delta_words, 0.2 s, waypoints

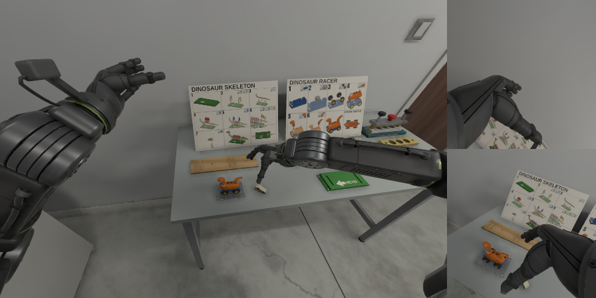R 98 412 358, -40 91 -6, -14 0 99, 81, tips 13 -11 103, 20 89 104, 5 89 106, -8 34 55, -18 33 50. L -143 109 337, 74 -11 67, 67 -2 -74, 81, tips 13 10 103, 18 -89 104, 3 -89 105, -11 -90 102, -24 -88 86. Base. Camera 577, 0 68 73, 100 0 0

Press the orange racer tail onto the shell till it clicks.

done
